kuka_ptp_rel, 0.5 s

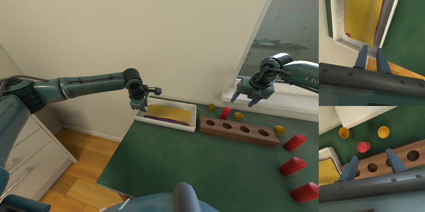R joints 99 43 -99 75 -93 74 -135, 620 -290 155, 31 -1 -95, -21 -98 -6, 66. L joints 89 43 -91 101 70 -75 -34, 546 174 109, 38 -4 -93, -92 7 -38, 21. Torso joints 312. Base. Camera 114 16 482, 77 15 -62, 19 -98 0

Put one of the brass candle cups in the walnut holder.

R: PTP_REL {A1 -6.43, A2 -1.43, A3 0.03, A4 -11.09, A5 0.25, A6 -6.01, A7 -15.43}
L: PTP_REL {A1 -0.01, A2 0.05, A3 0.01, A4 0.03, A5 0.00, A6 0.03, A7 -0.02}
